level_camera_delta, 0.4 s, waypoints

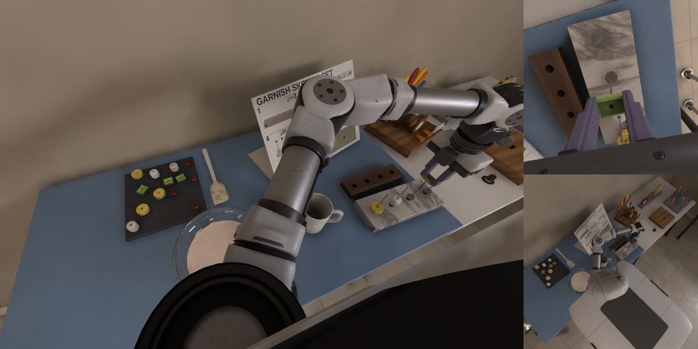R 462 464 353, 0 100 1, 34 1 -94, 27. Base. Head -22 52. Camera 606, 0 79 61, 100 0 0

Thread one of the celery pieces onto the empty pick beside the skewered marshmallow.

R500537501500500500498 B500500500
